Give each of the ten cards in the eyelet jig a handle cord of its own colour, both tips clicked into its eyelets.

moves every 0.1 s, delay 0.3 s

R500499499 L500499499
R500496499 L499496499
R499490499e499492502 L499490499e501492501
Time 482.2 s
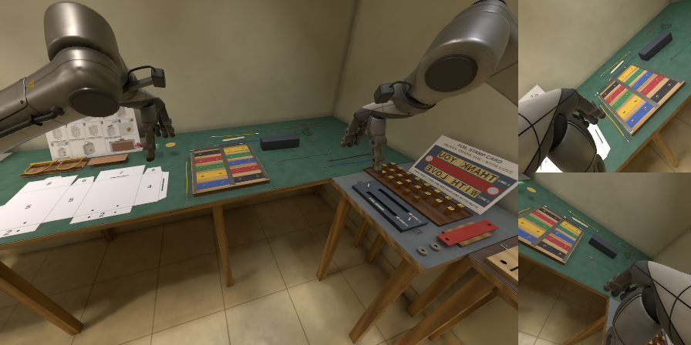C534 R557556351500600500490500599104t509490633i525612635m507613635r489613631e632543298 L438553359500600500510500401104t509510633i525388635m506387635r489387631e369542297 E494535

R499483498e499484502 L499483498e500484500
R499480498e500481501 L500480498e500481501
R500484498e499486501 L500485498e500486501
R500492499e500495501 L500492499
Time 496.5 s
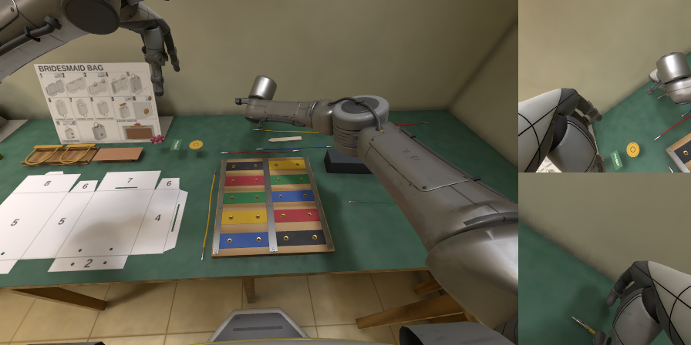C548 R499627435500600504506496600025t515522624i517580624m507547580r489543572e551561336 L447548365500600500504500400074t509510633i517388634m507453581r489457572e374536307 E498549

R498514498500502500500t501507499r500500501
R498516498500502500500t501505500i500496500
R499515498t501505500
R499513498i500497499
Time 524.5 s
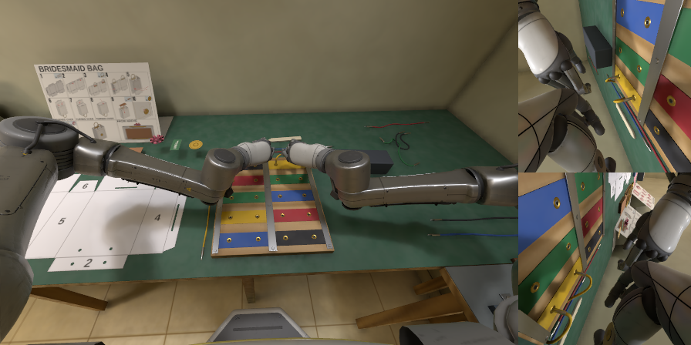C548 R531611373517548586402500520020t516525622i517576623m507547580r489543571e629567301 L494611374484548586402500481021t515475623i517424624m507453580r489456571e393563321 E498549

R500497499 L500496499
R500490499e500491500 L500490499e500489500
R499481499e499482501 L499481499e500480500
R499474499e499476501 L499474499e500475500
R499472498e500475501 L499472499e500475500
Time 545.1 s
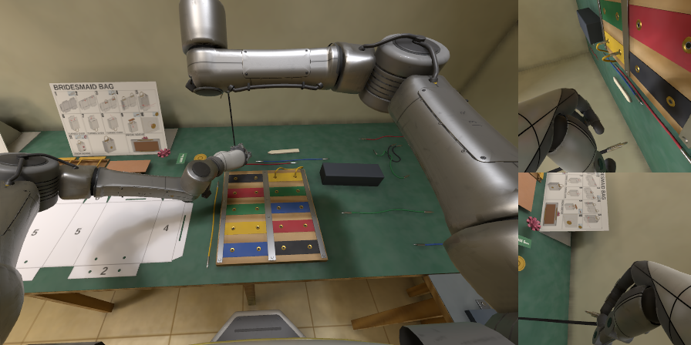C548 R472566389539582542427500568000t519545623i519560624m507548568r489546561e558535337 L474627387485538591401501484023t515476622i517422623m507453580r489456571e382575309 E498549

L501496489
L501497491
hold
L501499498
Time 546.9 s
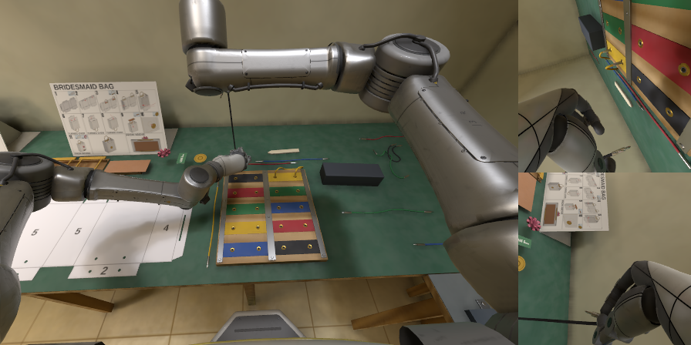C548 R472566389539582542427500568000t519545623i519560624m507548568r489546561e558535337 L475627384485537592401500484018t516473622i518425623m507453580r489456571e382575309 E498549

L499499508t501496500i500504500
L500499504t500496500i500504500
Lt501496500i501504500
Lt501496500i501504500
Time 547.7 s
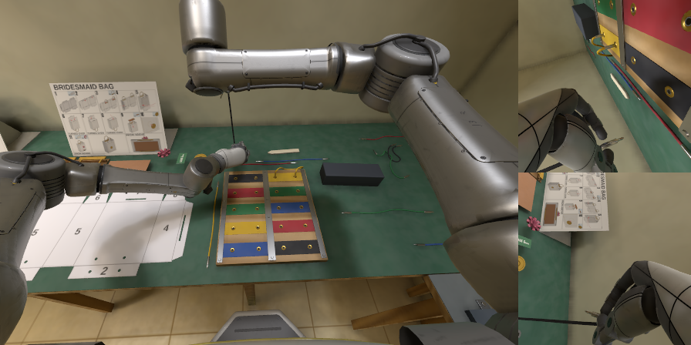C548 R472566389539582542427500568000t519545623i519560624m507548568r489546561e558535337 L475629393485537592401500484005t517464622i519434623m507453580r489456571e384575311 E498549

Lt500496500i500504500
Lt500496500i500505500
Lt501496500
Lt500499500i500501500
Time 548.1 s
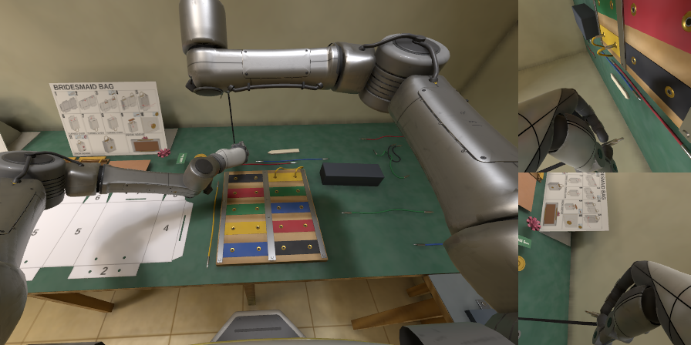C548 R472566389539582542427500568000t519545623i519560624m507548568r489546561e558535337 L475629393485537592401500484000t518459622i519438624m507453580r489456571e384575311 E498549

Lt500496498i501504497m500500499r500500499
Lt501493496i502507495m500500496r500500497
R502500499500499500500 Lt501491496i502509495
R507506499501498499500 Lt501491496m500500497r500500497
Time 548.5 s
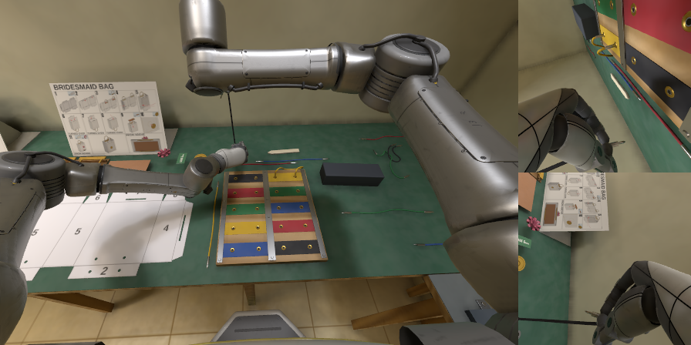C548 R472566389539582542427500568000t519545623i519560624m507548568r489546561e558535337 L475629393485537592401500484000t518457623i519441624m507453580r489456571e384575311 E498549

R514515500503496499500 Lt501490496m500500497r500500497
R522526503505494498500 Lt501490496m500500497r500500497
R529534504506492497500 Lt501490496m500500497r500500497
R534540505507491496500 Lt501490496m500500497r500499497
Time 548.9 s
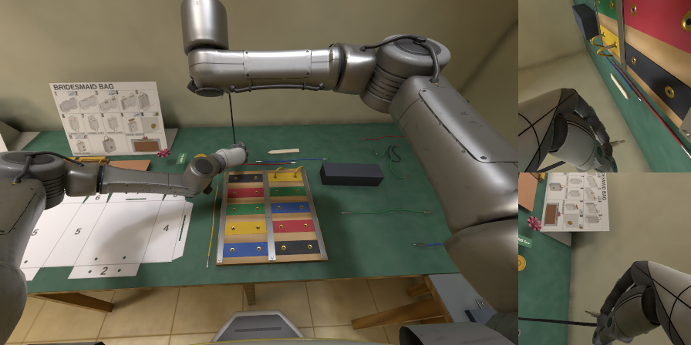C548 R473567389539582543426500567000t519545623i519560624m507548568r489546561e559536337 L475629393485537592401500484000t518457622i520441623m507453576r489456568e384575311 E498549

R536543505508490495500
R537545505509489495500 L501500494t501491496m500500497r500499497
R537545505509489496500 L500502489498500500500
R537546505509489496500 L500504483497500500500m500499497r500499498
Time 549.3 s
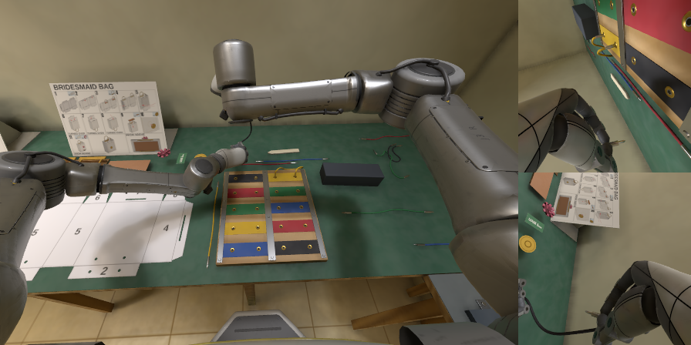C548 R485583392537575555418498557000t519545623i519560624m507548568r489546561e577549335 L475629393485537592401500484000t518457622i520441624m507453572r489456564e384575311 E498549

R537546505509489495500e538529481 L499506480496500499500
R535546503508489495500e536528479 L499510477495500499500
R533546499508489496500e532531477 L499513477495500499500
R526547491508490496500e526534477 L500516480496500500500
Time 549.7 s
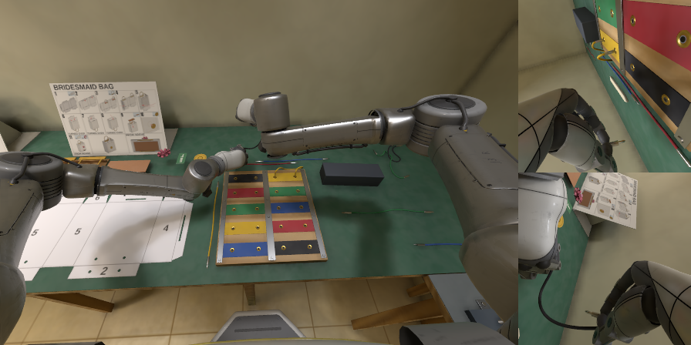C548 R498599394532566568411497545000t519545623i519560624m507548568r489546561e590559330 L474630389485539591401500484000t518457622i520441624m507453569r489455561e383575310 E498549

R518545482507491496500e519534478 L501517484497500500500
R509536479506493497500e512530482 L501515488497500499500
R504525481504495498500 L500511491
R500514488502497499500 L500506494499500500500
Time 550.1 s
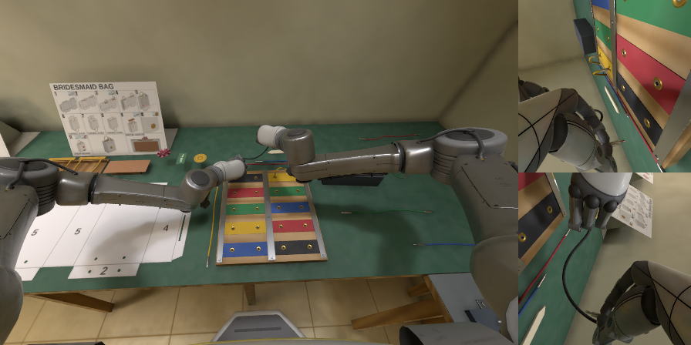C548 R511618394525555580405499530000t519545623i519560624m507548568r489546561e604571321 L474636380486545588401500484000t518457622i520441624m507452568r489454561e380577308 E498549

L500502497
R500499499
hold
hold
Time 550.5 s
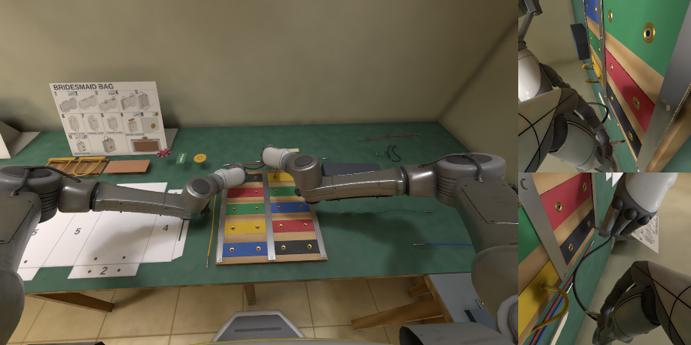C548 R513630388520549585403500523000t519545623i519560624m507548568r489546561e608581315 L474641376486548587401500484000t518457622i520441624m507452568r489454561e380580306 E498549

hold
R499499499 L499499499
hold
L499499500
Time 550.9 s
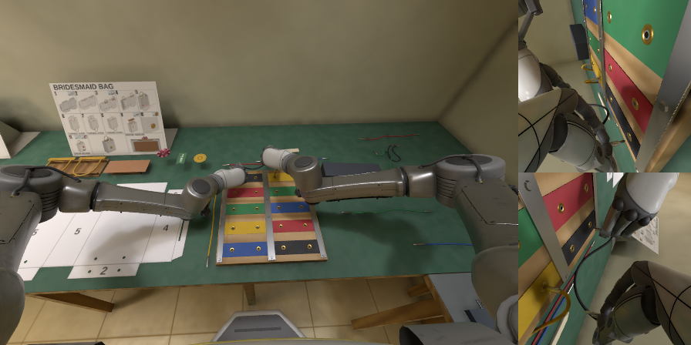C548 R513630388520549585403500523000t519545623i519560624m507548568r489546561e608581315 L474641376486548586401500484000t518457622i520441624m507452568r489454561e381580306 E498549

hold
L500499499
hold
hold
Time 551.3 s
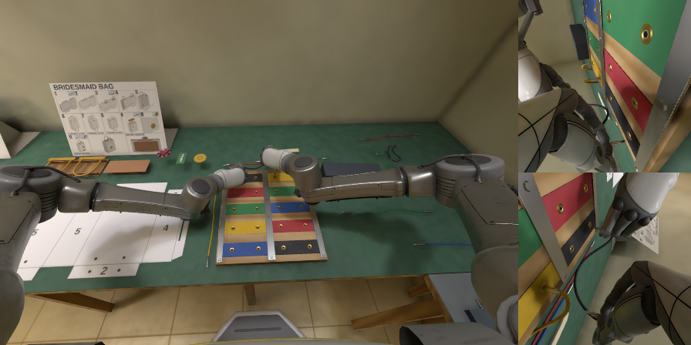C548 R513630388520549585403500523000t519545623i519560624m507548568r489546561e608581315 L474641376486548586401500484000t518457622i520441624m507452568r489454561e380580306 E498549

L501500496
L503501493
L503501494
L501501497t502490495m500499500r499499499
L500503499
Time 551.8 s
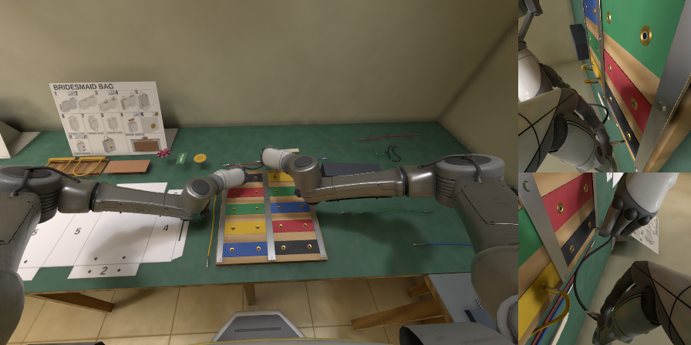C548 R513630388520549585403500523000t519545623i519560624m507548568r489546561e608581315 L474641376486548586401500484000t518457622i520441624m507452568r489454561e380580306 E498549

L500504499
L500503498e502501501
L499502498e501500501
L498502498e501501500
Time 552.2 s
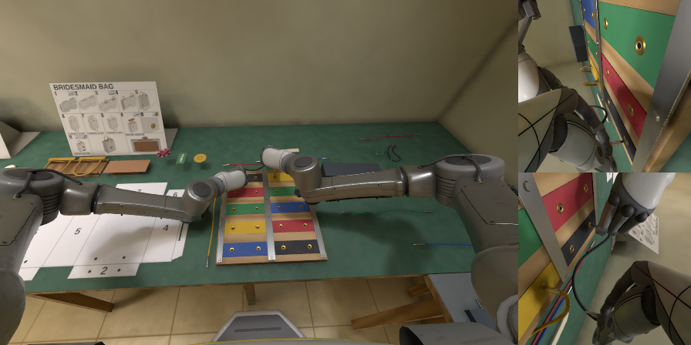C548 R513630388520549585403500523000t519545623i519560624m507548568r489546561e608581315 L475643375486548586401500484000t518457622i520441624m507451568r489453560e381581306 E498549

L498502498
hold
hold
hold
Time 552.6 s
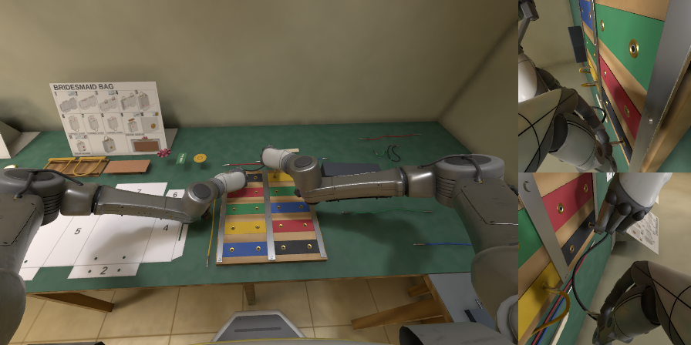C548 R513630388520549585403500523000t519545623i519560624m507548568r489546561e608581315 L474644374486548587401500484000t518457622i520441624m507451568r488453560e381582306 E498549

hold
hold
L499500500t503483492i502515492m500501501r500501501
Lt505474486i505524485
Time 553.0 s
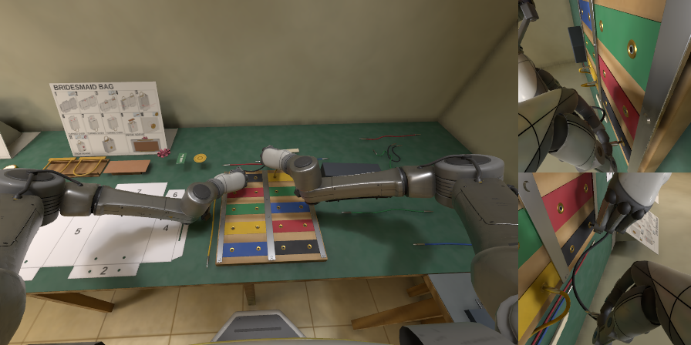C548 R513630388520549585403500523000t519545623i519560624m507548568r489546561e608581315 L474644374486548587401500484000t519457622i520441624m507451568r488453560e381582306 E498549

Lt505472484i504527481
L498501501t505472484i503529478r500499500
L499502501t505474485m500499499
L500503500t502476487
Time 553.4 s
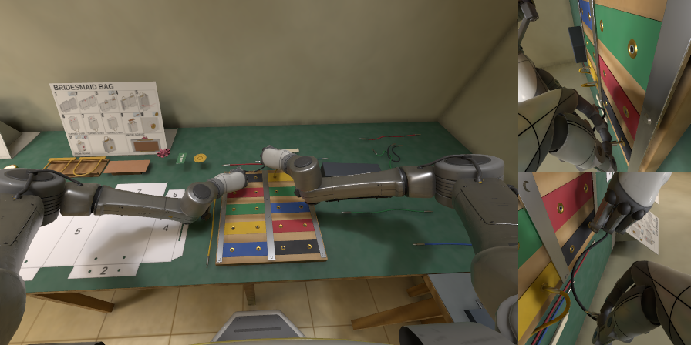C548 R513630388520549585403500523000t519545623i519560624m507548568r489546561e608581315 L474644374486548586401500484000t519453621i520439626m507452569r488454561e380582306 E498549

L500504499t503475486
L500505499t503475486
L500506499t503475486
L500505499t503475486
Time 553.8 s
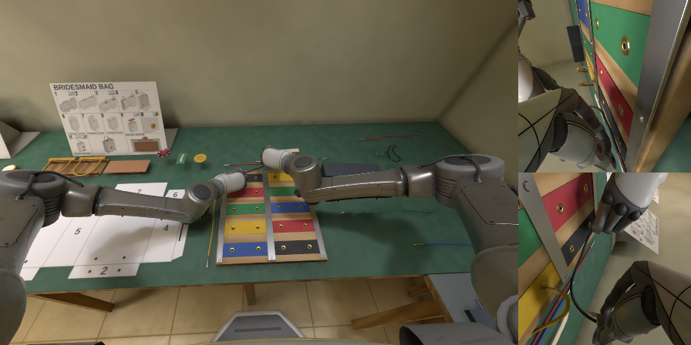C548 R513630388520549585403500523000t519545623i519560624m507548568r489546561e608581315 L474645375486548586401500484000t519452620i520443624m507451568r488453561e381583305 E498549

L501503499t503475486
L501501498t505478488i506525482m500500499r500500498
Lt504484491i505520486m500499497r500499498
Lt502490494i503514490r500499498
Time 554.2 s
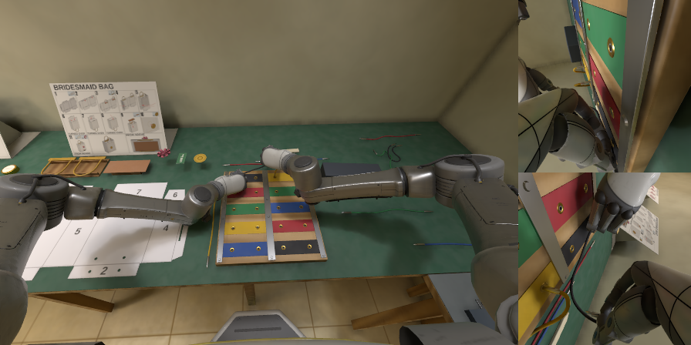C548 R513630388520549585403500523000t519545623i519560624m507548568r489546561e608581315 L474648375486548586401500484000t519452620i520443624m507451568r488453561e381585305 E498549

Lt501496497i502508494m500499497r500499498
Lt500502500i501502498m500499497r500499498
Lt499504502i500499500m500501501r501500500
Lt499504501i500499500m500501504r500501502
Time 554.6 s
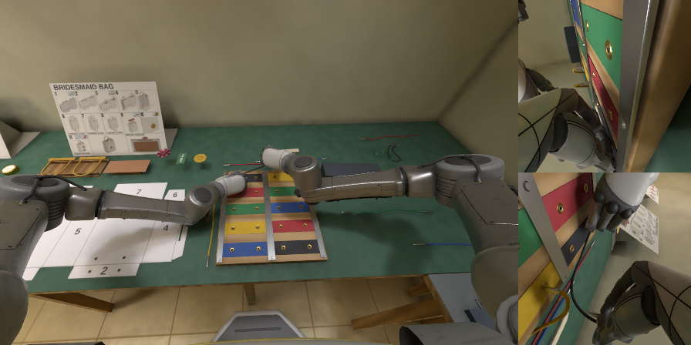C548 R513630388520549585403500523000t519545623i519560624m507548568r489546561e608581315 L474648375486548587401500484000t519453620i520443623m507450565r488453559e381585304 E498549

Lt499505501i500497500m500502506r500502505
Lt498509501i499492500m500502509r500501507
Lt498510501i498490501m500502511r500501508
Li499493501m500499508r500501506
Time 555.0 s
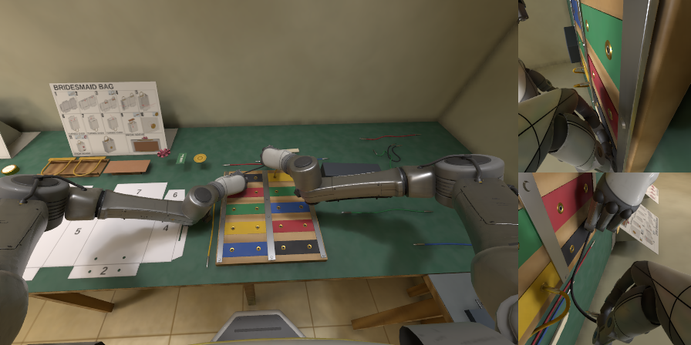C548 R513630388520549585403500523000t519545623i519560624m507548568r489546561e608581315 L474648375486548586401500484000t518457621i520441623m507451568r489454560e381585304 E498549

Lm500500506r500501505
Lt500500501i500501500r500502504
Li500501500
hold
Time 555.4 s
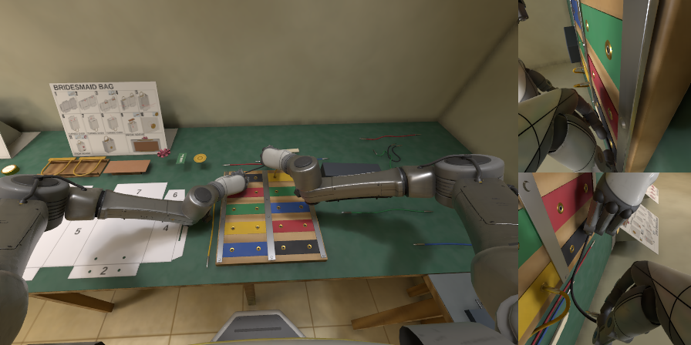C548 R513630388520549585403500523000t519545623i519560624m507548568r489546561e608581315 L474648375486548586401500484009t517467622i519431624m507452578r489455568e381585304 E498549

Rt501510495i502490495 L500496499
L500494500t500499500
L500491500
L500490500
L500493500i500501500
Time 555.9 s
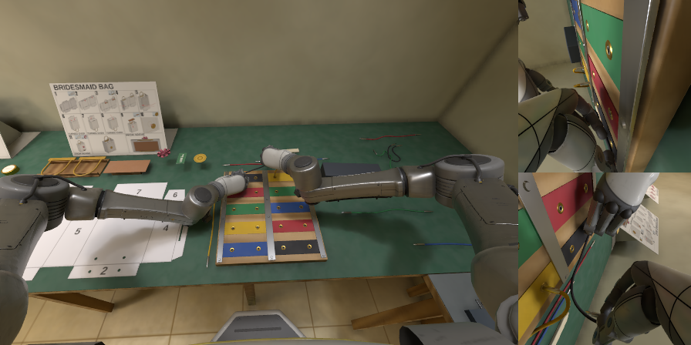C548 R513630388520549585403500523000t519545623i519560624m507548568r489546561e608581315 L474648375486548586401500484008t517466622i519432624m507453580r489457571e381585304 E498549

hold
hold
Lt500498500i500502500
Lt501495500i500506500
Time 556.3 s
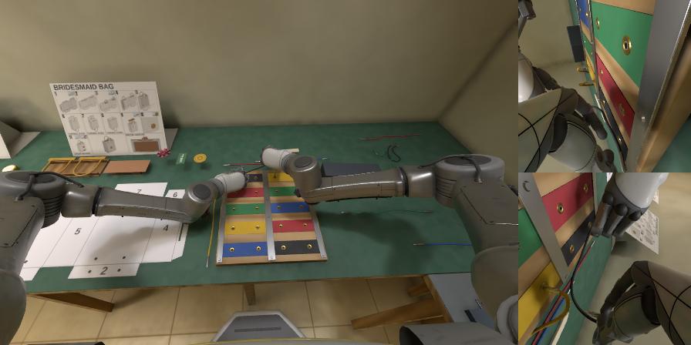C548 R513630388520549585403500523000t519545623i519560624m507548568r489546561e608581315 L474645375486548586401500484007t517465622i519432624m507453580r489457571e381583305 E498549

Lt501495500
Lt501495500i501506500
Lt501495500i501506500
Lt501495500i501506499
Lt500498500i500502499
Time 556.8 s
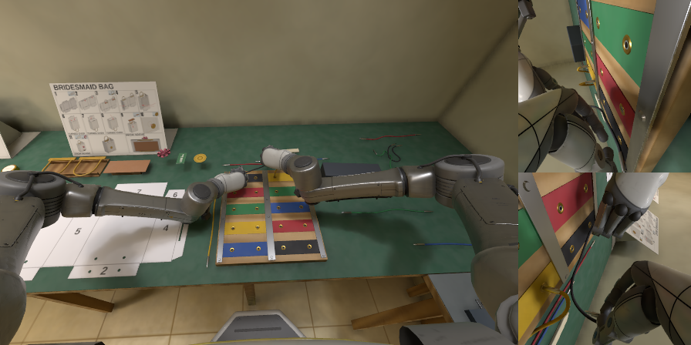C548 R513630388520549585403500523000t519545623i519560624m507548568r489546561e608581315 L474645375486548586401500484000t518461623i519438624m507453580r489457571e381583305 E498549

Lt500496499i500504498m499500499r500499499
Lt501493497i501507496m500500497r500500497
Lt501490496i502510495m500500496
Lt500493497i501507496r500500497
L500497500t500500499i500500499m500501500r500500499
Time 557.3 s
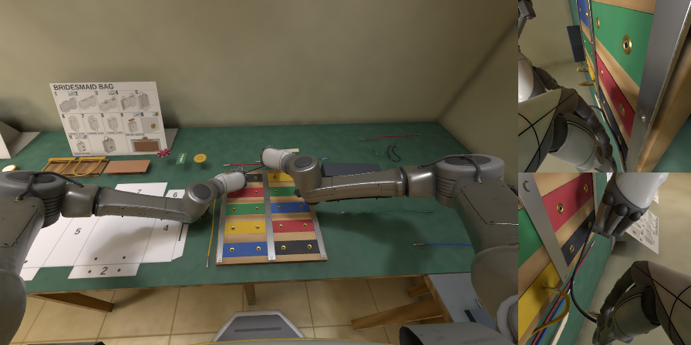C548 R513630388520549585403500523000t519545623i519560624m507548568r489546561e608581315 L474645375486548586401500484000t518457623i519443624m507453580r489457571e381583305 E498549

L500496500t498511500i498488500m500500502r500500502
L501495499t497519500i498480500r500500504
R499497499t501510495 L501495496i498481501m500500502
R495486501499502501500t501510495 L501490489m500500502e498493502
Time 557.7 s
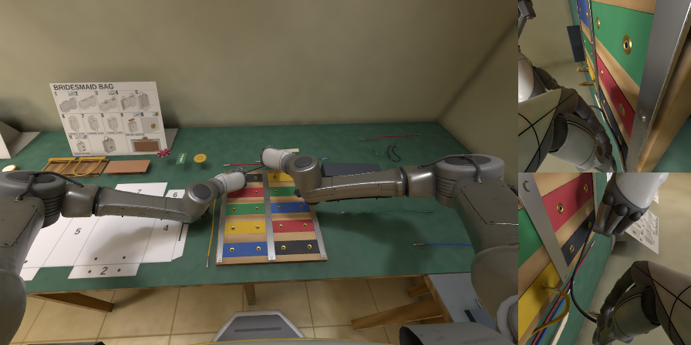C548 R513630388520549585403500523000t519545623i519560624m507548568r489546561e608581315 L474644375486548586401500484000t519457622i520443623m507454577r489457568e381582305 E498549

R491474503497505502500t501510495 L502484484i499497500e496489502
R488464504495506503500t501510495 L502475487501500500500e496485503
R486459504495507503500t501510495 L501470495502500500500e497482505
R485457505495507503500t501510495 L499471507504500501500i500501500
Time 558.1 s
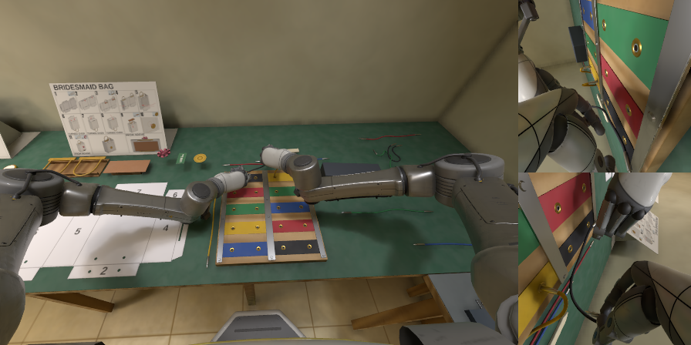C548 R512628388520550584403500524000t519545623i519560624m507548568r489546561e607580316 L474642373486548586401500484019t516474622i517423624m507454579r489457572e380581305 E498549

R484457505494507502500t501510495 L499475517507500501500
R484457505494507503500t501510495e481468517 L498480521508500501500
R485457505494507503500t501510495 L498486517507500501500
R486456505495507503500t501510495 L499492510
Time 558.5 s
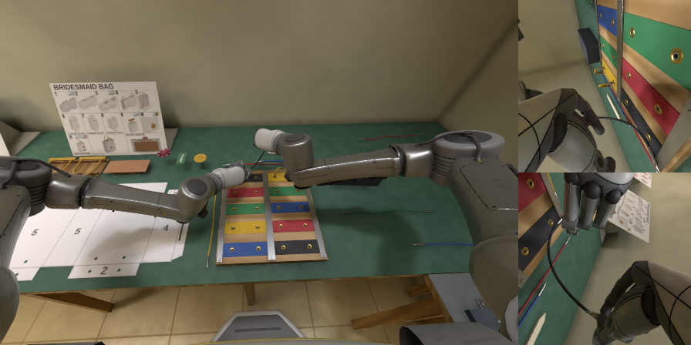C548 R507613390526556578406498533000t519545623i519560624m507548568r489546561e602570323 L475631372486546588401500484020t516475622i517423623m507453580r489457572e378574307 E498549

R485456504495507503500t501510495
R485457504494508503500t501510495
R484458504494508503500t501510495e475470511 L500499499
R480460503494508503500t501510495e472470510
